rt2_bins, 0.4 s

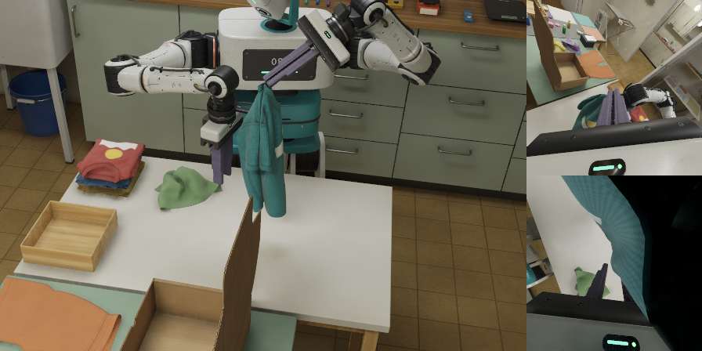R 472 -166 182, -1 0 -100, 87 -49 -1, 31. L 525 -63 473, 25 -81 -53, -58 -56 59, 3. Base. Camera 1839 -202 1184, -80 8 -59, 7 100 3

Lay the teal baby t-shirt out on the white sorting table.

0 124 123 128 128 128 120 194 142 136 123 135 127 140 255 128 128 128
